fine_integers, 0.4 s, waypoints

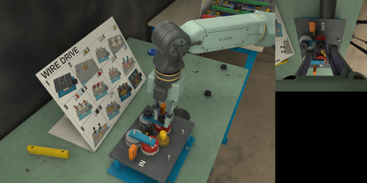R 578 -60 961, 1 0 -100, -100 -2 -1, 24. Base. Camera 401 397 1467, 38 -66 -65, -87 -49 0
57792,-6028,96135,-22407,21972,-118,2367,0,0,0

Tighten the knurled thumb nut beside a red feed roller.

57804,-6045,96133,-21851,22565,-92,0,2,7,2
